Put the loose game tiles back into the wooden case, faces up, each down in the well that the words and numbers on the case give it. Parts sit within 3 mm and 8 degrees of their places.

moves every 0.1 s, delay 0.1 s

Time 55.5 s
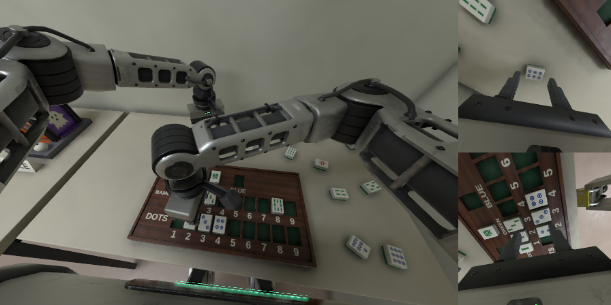C550 R485591289500600500477500403056e558533304 L481596357500600500405500468056e428520313 E505550

R542499531500505500500
R542500531500505500500
R543500531500505499500
R543500532500505499500
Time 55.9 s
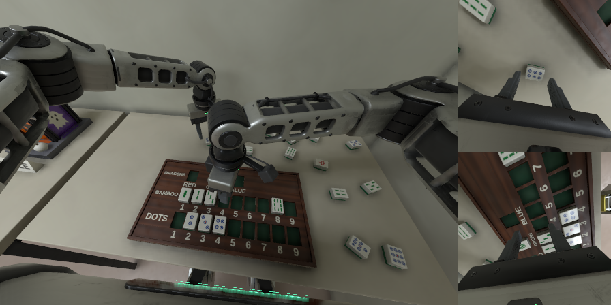C550 R503590302500600500470500405056e578532300 L481596357500600500405500468056e428520313 E505550

R543500532500505500500
R543500531500505500500e534493485
R543500531500505500500
R542500532500505500500
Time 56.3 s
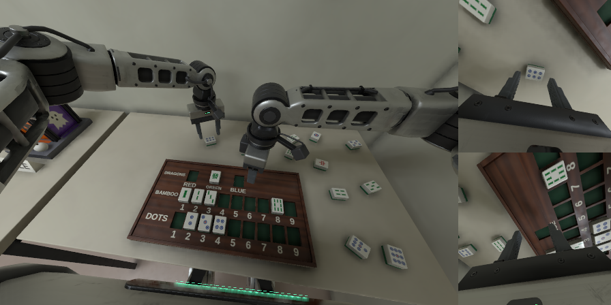C550 R519590313500600500464500407056e589530295 L481596357500600500405500468056e428520313 E505550

R543500531500505499500
R543500531500505499500
R542500531501505500500
R542500531501505500500
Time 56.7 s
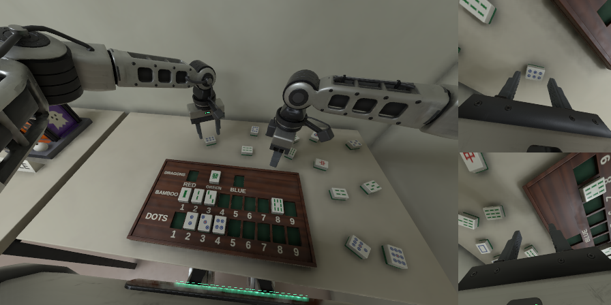C550 R540590329500600499456499410056e601529288 L481596357500600500405500468056e428520313 E505550

R543500531500505499500
R543500532500505499500
R543500532500505500500
R542500531501505500500e501497499
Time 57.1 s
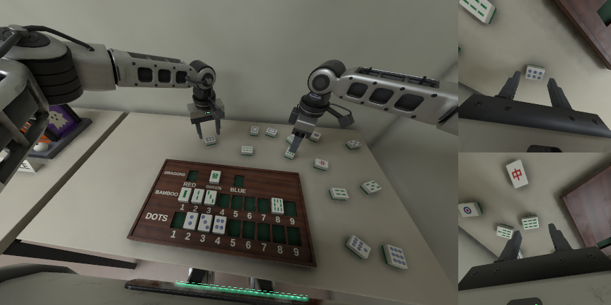C550 R559590342500600499449500414056e603530286 L481596357500600500405500468056e428520313 E505550

R542501531501505500500e497497503
R542502531500505500500e492499507
R538506528500505499500
R532509524501505499500
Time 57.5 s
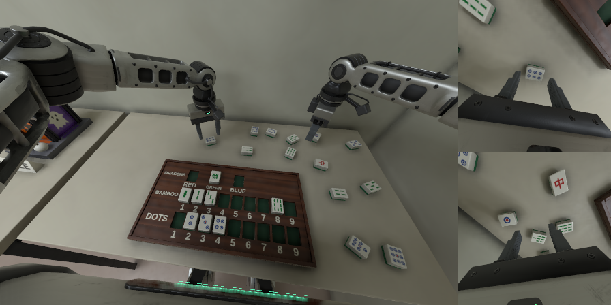C550 R575591354499600499444499417056e602529287 L481597357500600500405500468056e428520313 E505550

R522513517
R514514511501502500500
R507510505500502499500
hold
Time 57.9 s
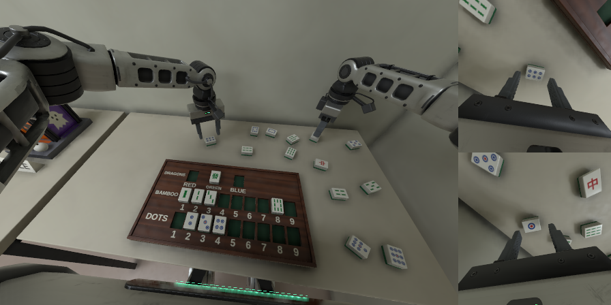C550 R586596361500600500439499420056e597532291 L481596357500600500405500468056e428520313 E505550

L500500500
hold
R500501501
R500506501
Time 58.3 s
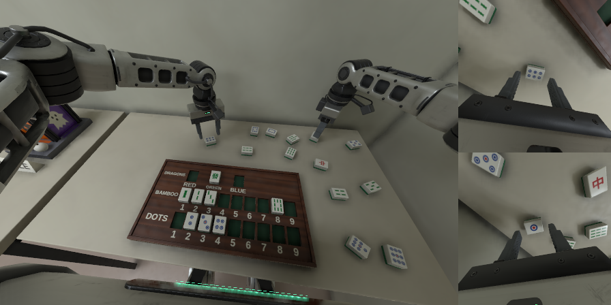C550 R586596361501600500439500421056e597532291 L481596357500600500405500468056e428520313 E505550

R500513501
R500514501500499501500
R500512500
R499508500
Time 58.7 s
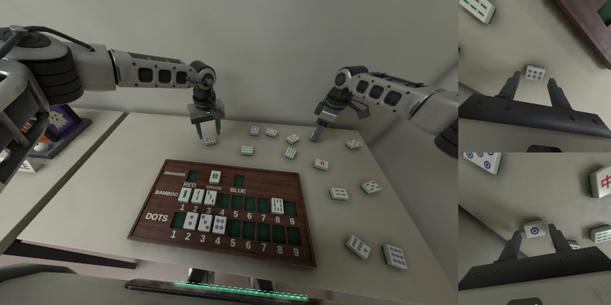C550 R586602362500600500440499420056e595535291 L481596357500600500405500468056e428520313 E505550

R500506500
R500503500
hold
R500500500
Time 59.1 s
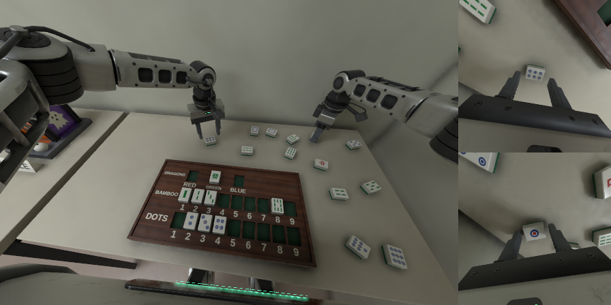C550 R586603362500600500440500420056e595536291 L481596357500600500405500468056e428520313 E505550

R500500500500500500474
hold
R500500500
hold
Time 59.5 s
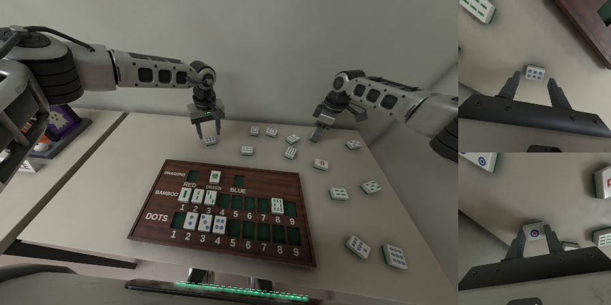C550 R586603362500600500440500420039e595536291 L481596357500600500405500468056e428520313 E505550

R500498500
R500488500
R500476500501498500500
R495471497501496500500
R489473492500495500500
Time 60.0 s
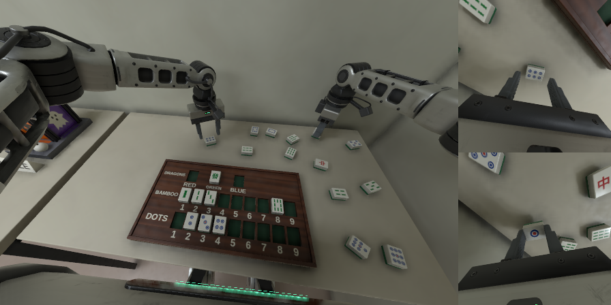C550 R586597362500600501441500419039e596534291 L481596357500600500405500468056e428520313 E505550

R479480486499495500500e510488493
R469486480499496500500e510490493
R461492474499496500500e510493492
R456496470500495500500
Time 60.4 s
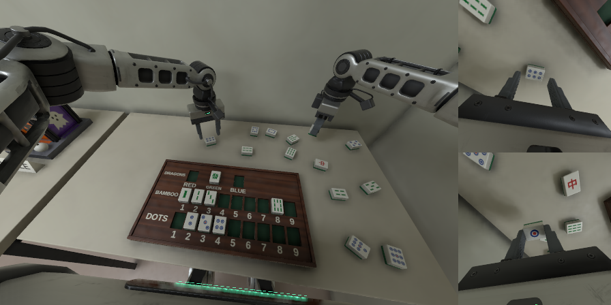C550 R573588353500600500448500415039e602528287 L481596357500600500405500468056e428520313 E505550

R454498469500495500500
R453499469499495500500
R453500469499495501500
R453501469500495501500
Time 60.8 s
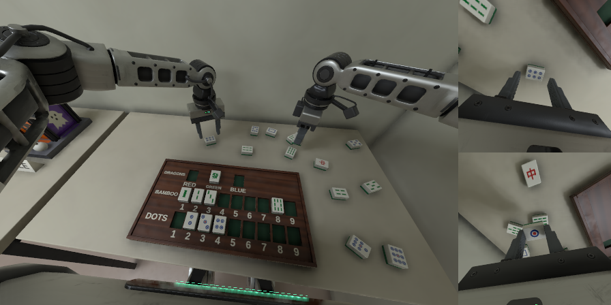C550 R553588340500600500454500411039e602528287 L481596357500600500405500468056e428519313 E505550

R453500469500495500500
R453500469499495500500e484498512
R454500469499495500500
R454500469500495500500
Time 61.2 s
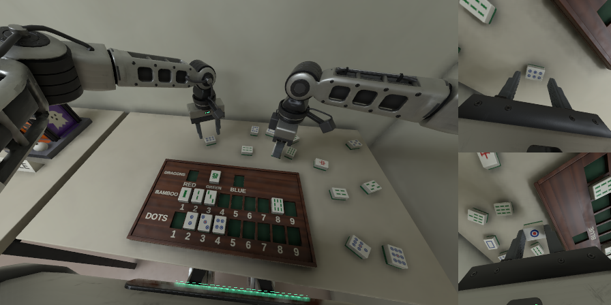C550 R533588327500600500461500408039e596528292 L481596357500600500405500468056e428520313 E505550

R453500469500495501500
R453500469500495501500
R454500469500495500500
R454500469500495500500
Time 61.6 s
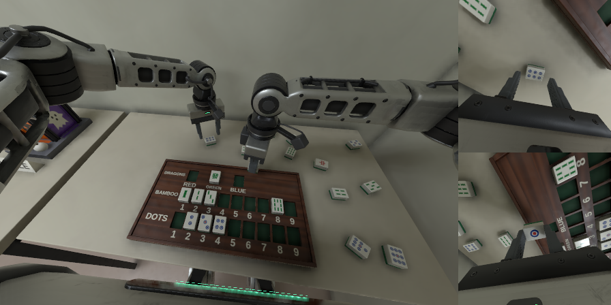C550 R515588315500600500467500406039e587529297 L481596357500600500405500468056e428520313 E505550

R454500470499495500500e461501513
R454500470499495500500e458500511
R453500469500495500500e454500509
R453500469500495501500e453501506
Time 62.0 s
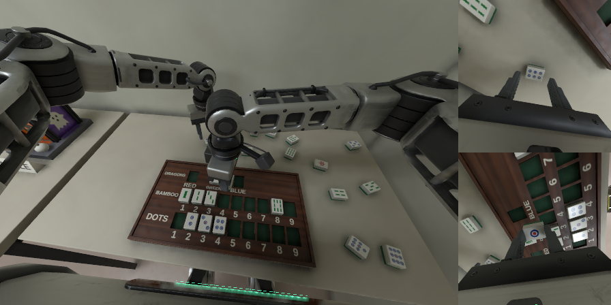C550 R493589301501600500475500403039e564531304 L481597357500600500405500468056e428520313 E505550

R454500469500495501500
R455501470500495501500
R458505472500495500500
R464508477500495500500
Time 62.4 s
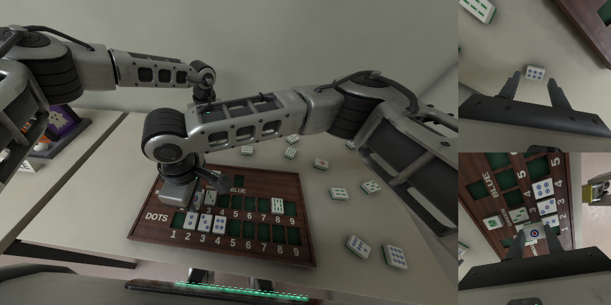C550 R473589288500600500482500402039e544531303 L481596357500600500405500468056e428520313 E505550

R475510483500496501500
R485511490500497501500
R493507496
R498503499
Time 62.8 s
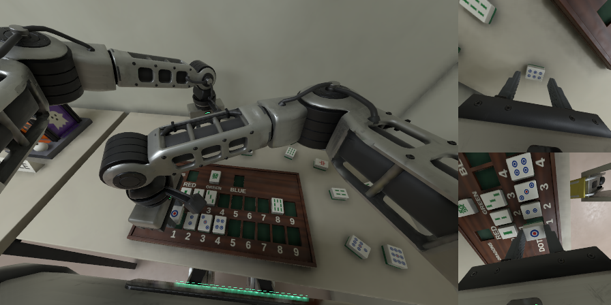C550 R465593283500600500487500401039e535534301 L481596357500600500405500468056e428520313 E505550

hold
hold
R500507500
R500513500
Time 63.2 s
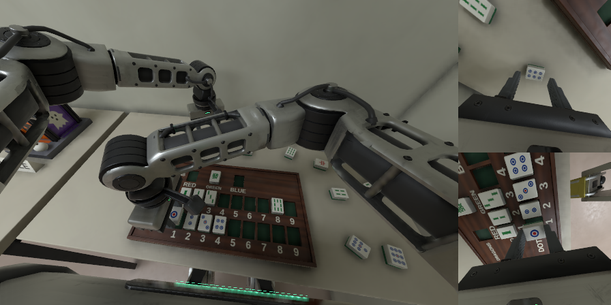C550 R465593283500600500487500401039e535534301 L481596357500600500405500468056e428520313 E505550

R500514499
R500512500
R500509500
R500506500500500500517
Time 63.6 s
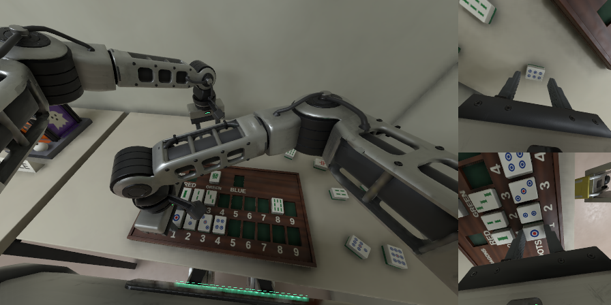C550 R466599283500600500487500401039e535537301 L481596357500600500405500468056e428520313 E505550

R500503500
hold
hold
R500499500500501500500
R500492500500503500500
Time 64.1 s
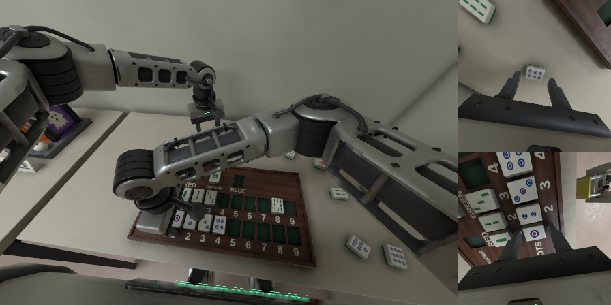C550 R465600283500600500487500401056e535538301 L481596357500600500405500468056e428520313 E505550

R501484501500504500500
R505481504500507500500
R510482508500509500500
R520486516500510500500
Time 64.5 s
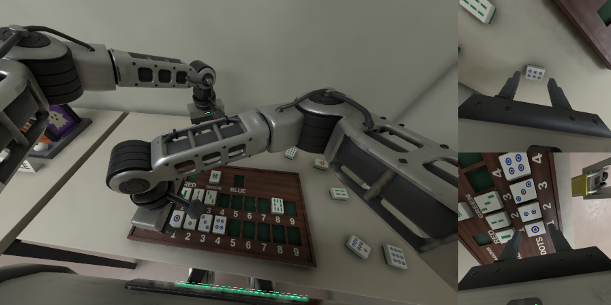C550 R467594284500600500478500402056e538534302 L481596357500600500405500468056e428520313 E505550

R530491524500511499500
R538495530500511500500e542492506
R543497534500510500500
R545499536500510500500
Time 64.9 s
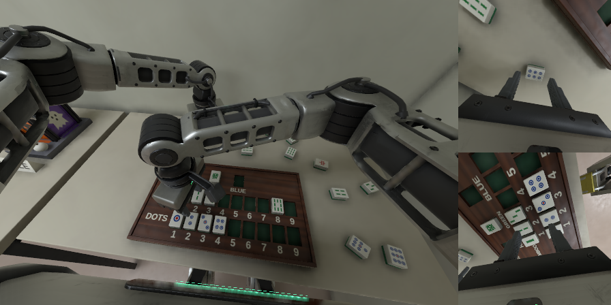C550 R478590293500600500465500406056e549532304 L481596357500600500405500468056e428520313 E505550

R545500535499510500500
R545500535500511499500
R545500535500511499500
R545500536500510500500
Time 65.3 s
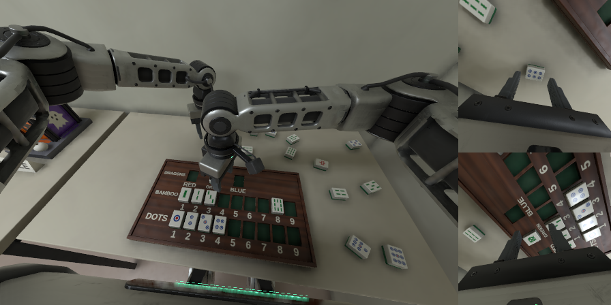C550 R500590310500600500449500414056e574531302 L481596357500600500405500468056e428520313 E505550

R545500536500510500500
R544500535500510500500
R544501535500510499500e526494489
R545501536500511499500
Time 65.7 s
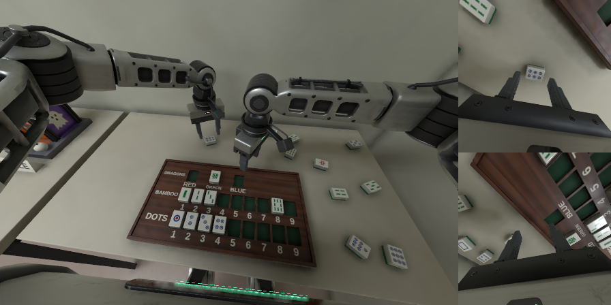C550 R519590325499600499437499422056e587530297 L481596357500600500405500468056e428520313 E505550

R545500536501511500500
R545500535501510500500
R545500535500510500500
R545501536500511499500
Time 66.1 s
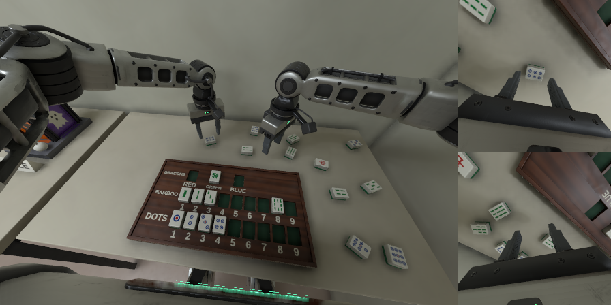C550 R536590338500600500427500432056e593529293 L481596357500600500405500468056e428519313 E505550

R544502535500511499500
R540505532500510500500
R534509527501510500500
R524513519501508499500
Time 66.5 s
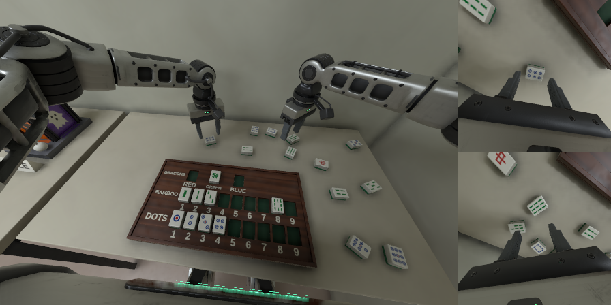C550 R557592354499600499416499446056e594531293 L481596357500600500405500468056e428520313 E505550

R514514512501506499500
R506509506
R502503502500501500500
hold
